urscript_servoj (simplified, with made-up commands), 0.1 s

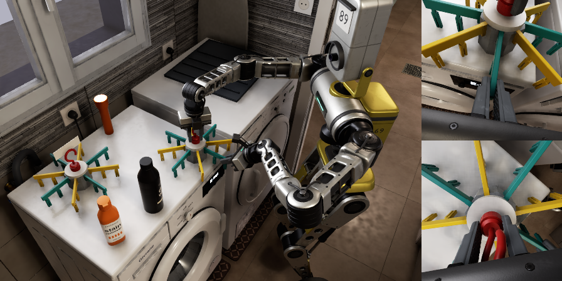R joints 90 6 -80 57 -95 99 129, 543 -27 1019, 0 0 -100, -98 -20 0, 31. L joints 91 45 -108 131 31 -52 -106, 437 49 973, 62 -44 -65, -58 -81 0, 7. Torso joints 426. Base. Camera 544 935 1915, -4 -72 -69, -100 6 0
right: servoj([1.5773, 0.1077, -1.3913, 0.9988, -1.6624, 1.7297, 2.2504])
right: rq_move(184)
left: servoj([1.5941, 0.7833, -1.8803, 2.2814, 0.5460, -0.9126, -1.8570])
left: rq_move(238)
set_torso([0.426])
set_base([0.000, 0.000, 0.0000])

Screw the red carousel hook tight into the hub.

right: servoj([1.5700, 0.1162, -1.3830, 1.0181, -1.6747, 1.7244, 2.7215])
right: rq_move(206)
left: servoj([1.5955, 0.7829, -1.8807, 2.2809, 0.5496, -0.9124, -1.8586])
left: rq_move(241)
set_base([0.000, 0.000, 0.0001])
